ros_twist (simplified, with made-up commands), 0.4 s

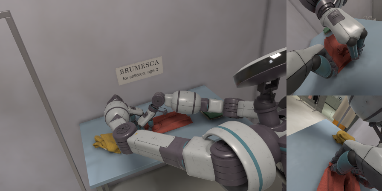R 773 225 23, 0 0 -100, 11 99 0, 0, tips 21 45 154, 31 63 155, 3 61 155. L 888 231 23, -1 -3 -100, 9 100 -3, 0, tips 20 -49 153, 29 -57 153, 6 -63 154. Base. Camera -309 608 1030, 80 -29 -53, -42 -90 -13

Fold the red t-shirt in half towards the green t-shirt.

right_twist: {linear: {x: 0.000, y: -0.004, z: 0.019}, angular: {x: 0.00, y: 0.00, z: 0.00}}
right_gripper: {position: 0.000}
right_thumb: {thumb_x: -0.002, thumb_y: 0.002, thumb_z: -0.002}
right_index: {index_x: 0.000, index_y: 0.000, index_z: 0.000}
right_middle: {middle_x: 0.000, middle_y: 0.000, middle_z: 0.000}
left_twist: {linear: {x: -0.001, y: -0.004, z: 0.018}, angular: {x: 0.00, y: 0.00, z: 0.00}}
left_gripper: {position: 0.000}
left_thumb: {thumb_x: 0.000, thumb_y: 0.000, thumb_z: 0.000}
left_index: {index_x: 0.000, index_y: 0.000, index_z: 0.000}
left_middle: {middle_x: 0.000, middle_y: 0.000, middle_z: 0.000}
cmd_vel: {linear: {x: 0.000, y: 0.000}, angular: {z: 0.000}}
